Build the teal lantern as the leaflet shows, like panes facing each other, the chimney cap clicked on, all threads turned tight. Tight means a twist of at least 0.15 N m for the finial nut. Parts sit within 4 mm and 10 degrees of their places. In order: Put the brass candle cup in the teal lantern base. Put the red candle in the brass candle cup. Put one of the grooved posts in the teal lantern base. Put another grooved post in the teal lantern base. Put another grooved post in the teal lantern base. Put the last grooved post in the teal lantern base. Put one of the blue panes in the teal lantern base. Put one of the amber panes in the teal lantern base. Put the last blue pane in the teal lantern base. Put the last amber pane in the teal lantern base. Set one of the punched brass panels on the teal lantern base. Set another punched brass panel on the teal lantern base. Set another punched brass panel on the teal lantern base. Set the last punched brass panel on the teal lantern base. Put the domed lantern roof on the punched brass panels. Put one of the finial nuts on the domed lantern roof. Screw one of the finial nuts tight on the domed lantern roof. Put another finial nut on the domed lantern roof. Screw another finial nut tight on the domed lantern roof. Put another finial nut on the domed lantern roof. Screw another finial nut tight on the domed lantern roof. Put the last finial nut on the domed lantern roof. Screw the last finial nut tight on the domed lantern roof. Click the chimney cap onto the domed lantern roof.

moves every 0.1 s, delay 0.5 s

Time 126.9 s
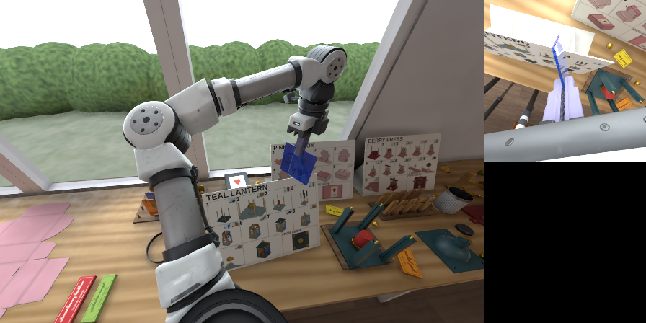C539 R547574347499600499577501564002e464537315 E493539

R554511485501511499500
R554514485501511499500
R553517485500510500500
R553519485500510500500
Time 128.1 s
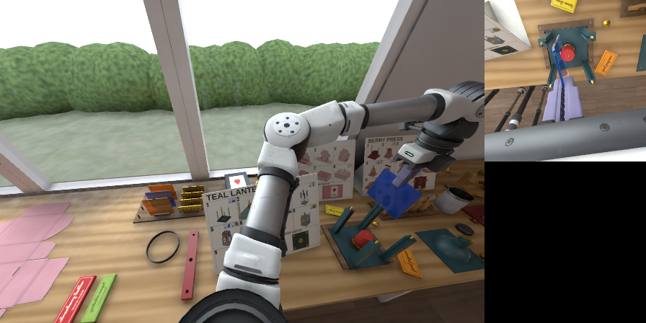C539 R618589328498600499598502520002e531547323 E493539

hold
R500500500
hold
hold
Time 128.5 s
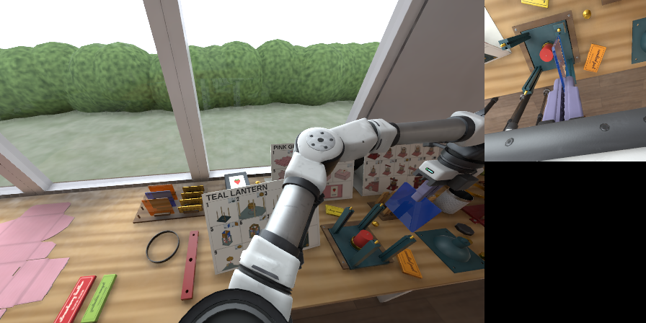C539 R630600324498600499599502511002e542553320 E493539

R499500500500499500500
R500501500500498500500
hold
hold
hold
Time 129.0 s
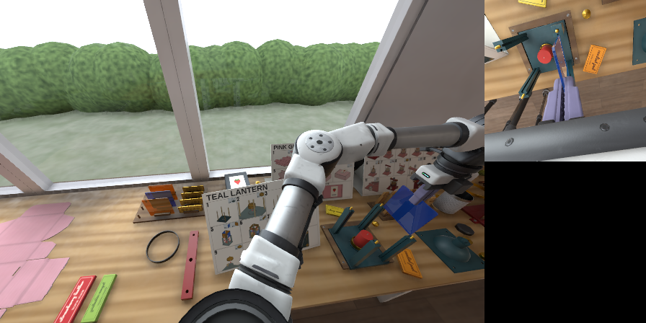C539 R630601325499600499599501511002e542554321 E493539

R499500501
hold
hold
hold
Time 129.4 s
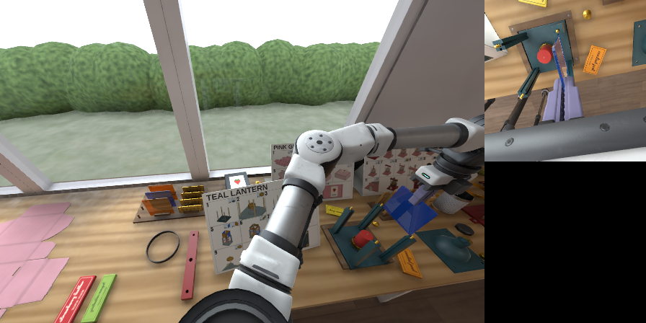C539 R630601325499600499599501513002e542554321 E493539

R500501500
R499503500
R499505500
R500505500
hold
R500501500
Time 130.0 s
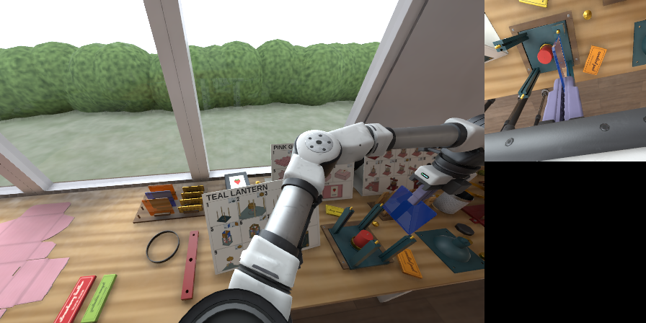C539 R630602325499600499599501513002e542554321 E493539

hold
hold
R500507500
R501515500
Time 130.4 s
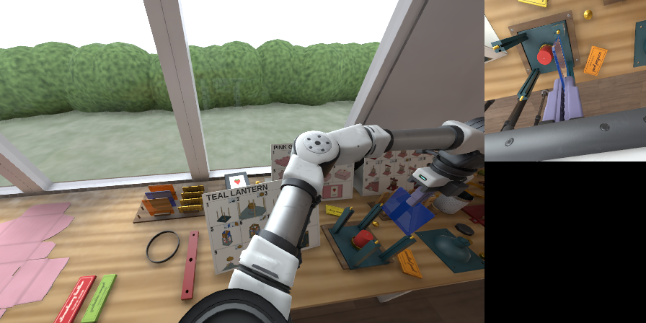C539 R630604325499600499599501513002e541555321 E493539

R501523500
R500529500e498518506
R500535501e498520506
R500539501
R500540501
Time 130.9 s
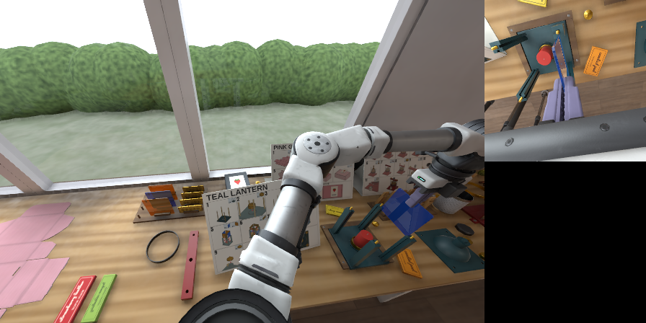C539 R630607325499600499599501513002e541556322 E493539

R500540501
R500538501
R500534501
R500525501
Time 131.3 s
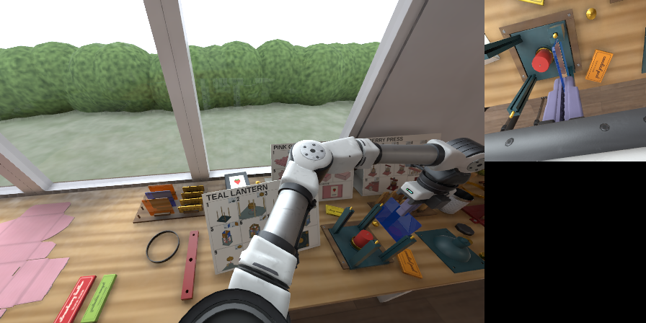C539 R630620325499600499599501512002e541563324 E493539

R499517501
R500511501
R500509501
R500505501
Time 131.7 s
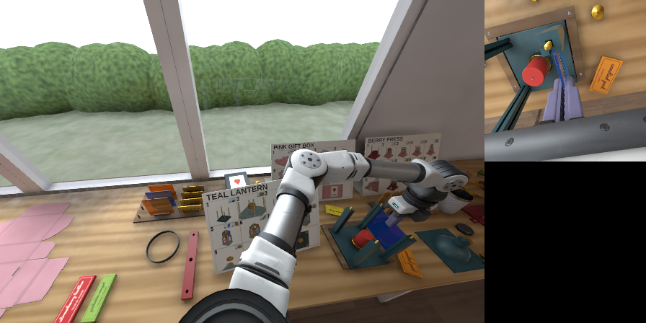C539 R630635325499600499599501513002e541569325 E493539

hold
hold
R499502501500500500516
hold
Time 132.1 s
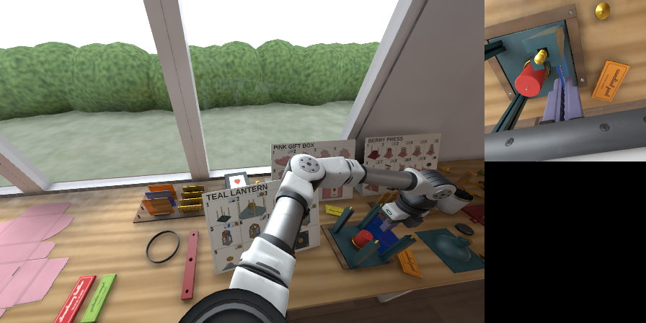C539 R630642325499600499599501513002e541573325 E493539

hold
R500502501
hold
hold
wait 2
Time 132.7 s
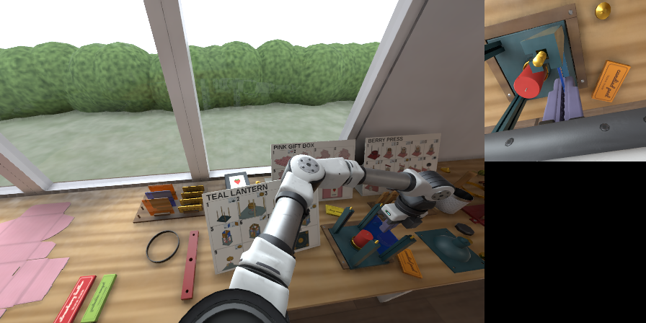C539 R630642325499600499599501512002e541574326 E493539

hold
R500487500
R500474500
R500459500
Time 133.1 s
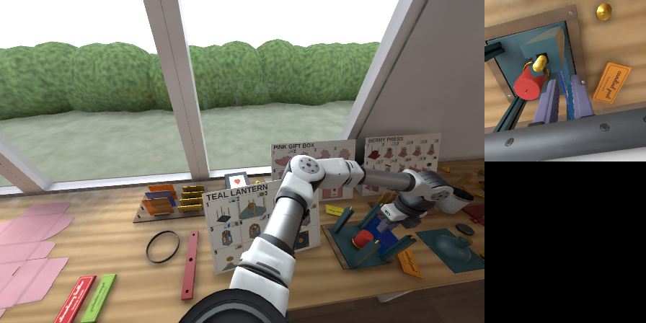C539 R630643325499600499599501513018e541574325 E493539

R498450500500500500508
R487448502500498500500
R475454504500495500500
R460467509500492500500
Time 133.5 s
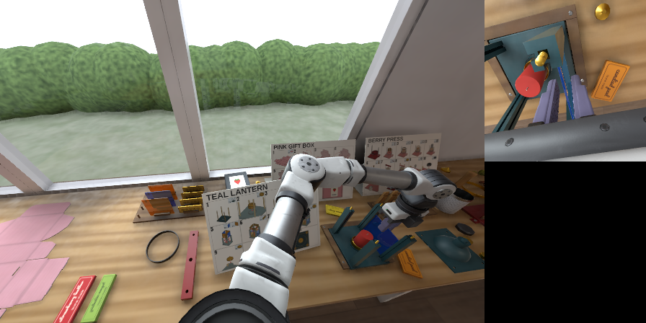C539 R630639325499600499599501513018e541573325 E493539

R451478511500490501500
R446484512500489501500
R445485512499489500500e447489509
R445485512499489500500e446491506
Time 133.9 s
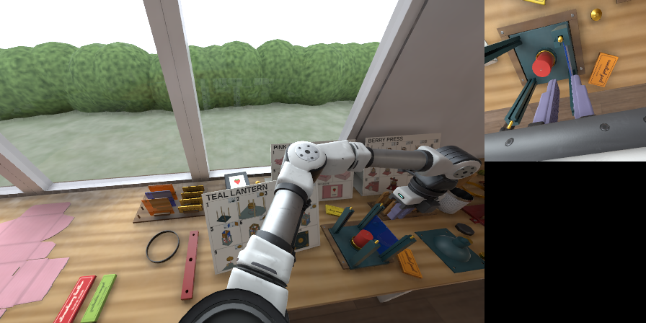C539 R625617326499600499599501516018e535561326 E493539

R445485513500489501500e447491502
R445485513500489501500e447491498
R445485512499489501500e447492495
R444486512499489500500e447493492
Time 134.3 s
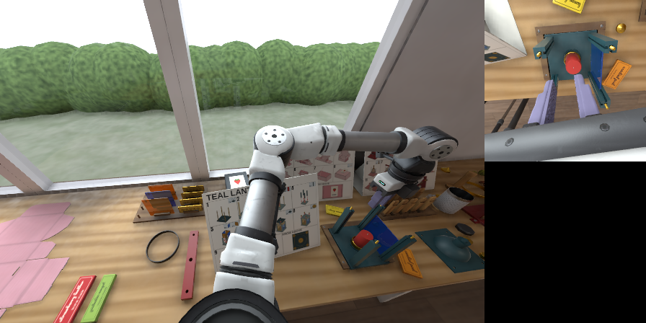C539 R604609330500600500595501530026e514554330 E493539

R444487513500489500500e448494489
R444490513500489501500
R444492513499489501500
R443495513499489501500
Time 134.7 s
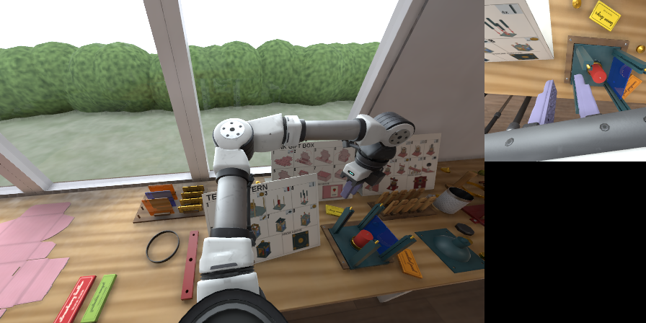C539 R581603335499600499589501545026e492551330 E493539

R443497513500489500500
R443499513500489500500
R443500513500489501500e457507476
R443500513500489501500
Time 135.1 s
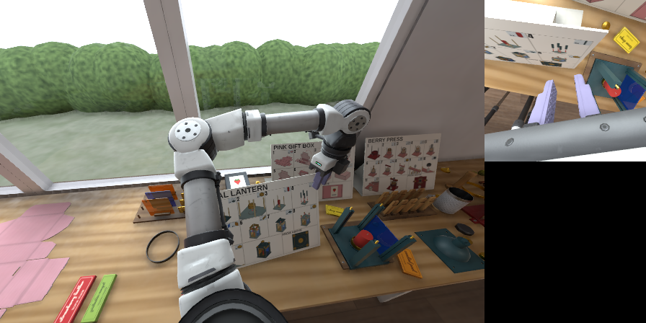C539 R558598341499600499581501559026e470549324 E493539

R443500512500489501500
R443501512500489500500
R443502513500489500500
R443504513500490500500
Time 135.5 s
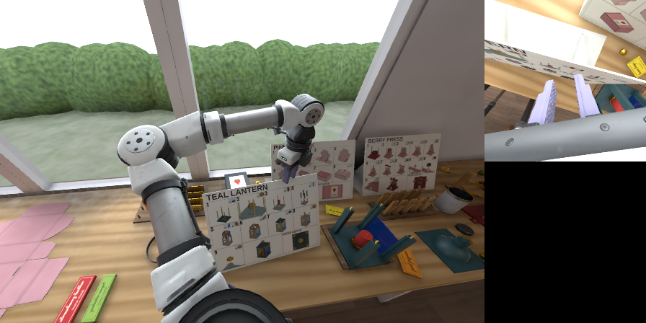C539 R537597345500600499572500569026e455549317 E493539

R444507513500489501500e476510475
R444510512499489501500
R445513513500489500500
R445515513500489500500
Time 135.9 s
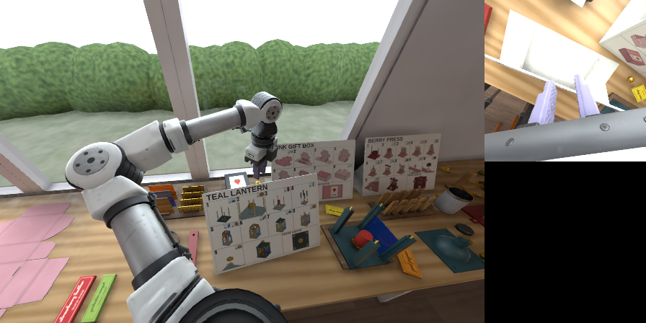C539 R510598351500600499558500581026e436553302 E493539

R445517512500489501500
R445516512500489501500
R445517512500489500500
R446517512500490500500
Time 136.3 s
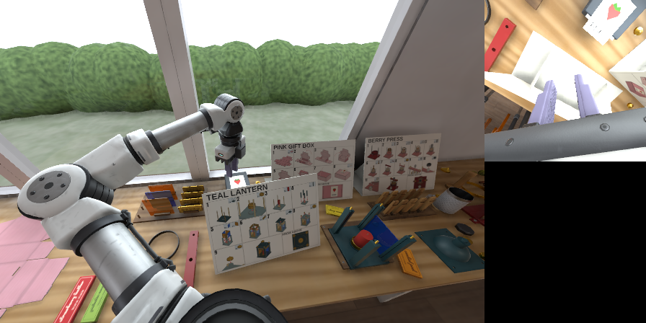C539 R487601356500600499545501589026e426557291 E493539

R446517512501490501500e492513489
R446516512501489501500
R446517512500489500500
R445516512500489500500
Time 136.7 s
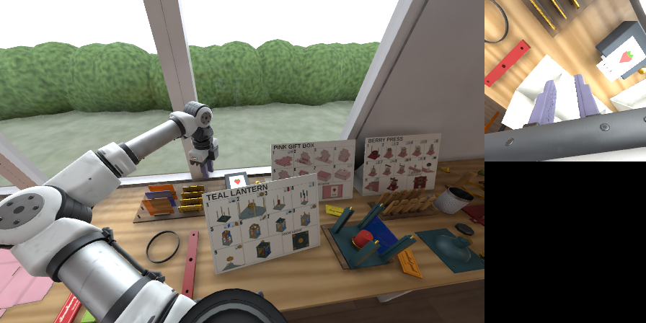C539 R464608361501600498530501595026e421561283 E493539

R446517512501489500500
R446516512501489501500
R446517512500489501500
R448516512500490501500
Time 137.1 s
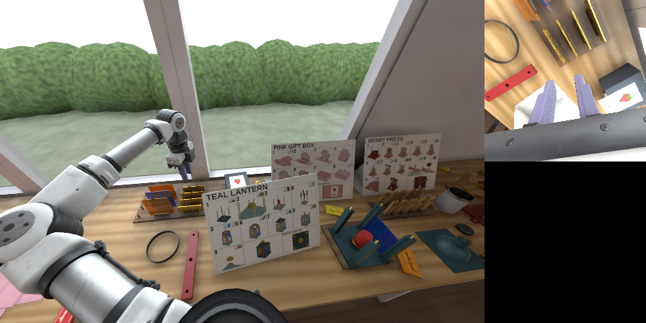C539 R444614365501600499517501599026e419565280 E493539

R452516511501490500500
R465515509501493500500
R479515506500496501500
R491510504500498501500
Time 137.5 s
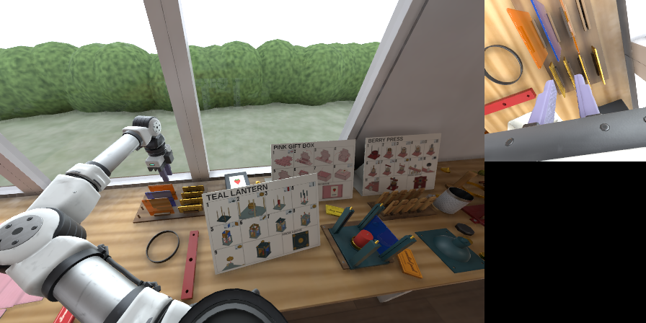C539 R419622370501600499499501600026e418570281 E493539

hold
hold
hold
hold
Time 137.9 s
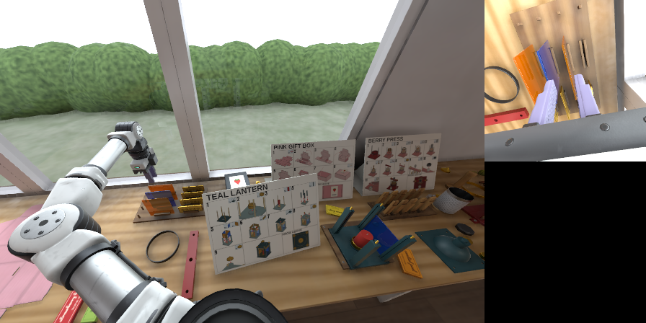C539 R404628373502600499489501599026e420573285 E493539

R507507501500500500496
R512515502
R513522502
R510524502
R506523501
